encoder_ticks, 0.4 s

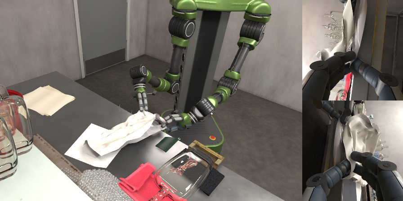R joints 52 0 128 36 -99 -37, 498 -465 786, 99 5 -12, 12 -6 99, 0, tips 0 -5 146, 12 5 147, -12 4 147. L joints -42 33 69 30 -53 -37, 587 -381 761, 33 -94 10, 3 -9 -100, 0, tips 0 6 146, 12 -3 147, -12 -4 148. Torso joints 335. Camera 1350 -570 1403, -83 13 -55, 11 99 7
2637,2045,3509,2461,918,1624,0,0,-5,146,12,5,147,-12,4,147,1573,2418,2829,2393,1442,1631,0,0,6,146,12,-3,147,-12,-4,148,335

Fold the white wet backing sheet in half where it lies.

2637,2045,3509,2461,918,1624,0,0,12,137,12,-8,141,-12,-10,141,1573,2419,2825,2395,1446,1628,0,0,7,143,12,-7,145,-12,-7,145,335
